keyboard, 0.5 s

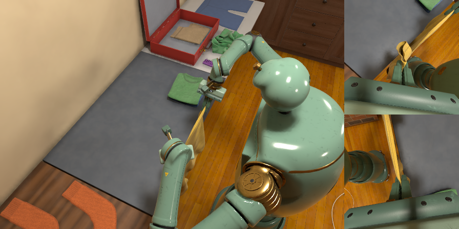R 155 891 759, -23 94 -25, -89 -10 44, 3. L 27 844 496, 4 87 50, 99 -11 13, 3. Base. Camera 1862, 1 78 63, 100 -1 0

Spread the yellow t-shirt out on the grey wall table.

R> a16 f40 w7 j1 z2 L> a19 f42 w10 q1 j2 z3
